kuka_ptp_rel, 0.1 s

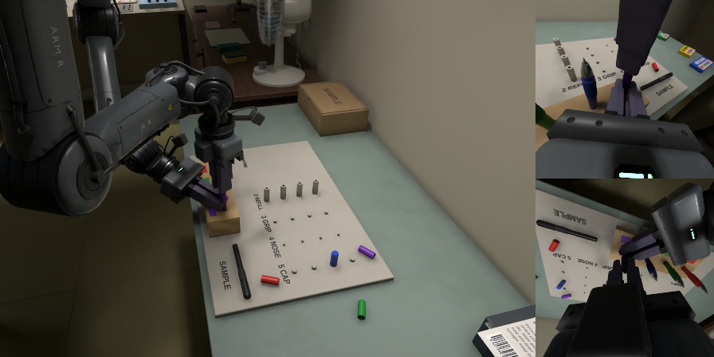R joints -7 17 -63 109 71 -92 143, 214 -73 914, 0 0 -100, -51 86 0, 12. L joints -13 15 -77 73 43 12 -164, 206 -67 859, 76 -55 -34, -58 -81 0, 11. Torso joints 637. Base. Camera 176 -724 1409, 17 78 -60, 98 -20 0

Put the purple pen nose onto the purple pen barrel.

R: PTP_REL {A1 0.04, A2 0.05, A3 -0.06, A4 0.01, A5 0.01, A6 -0.04, A7 0.06}
R: GRIP(27.5)
L: GRIP(0.0)
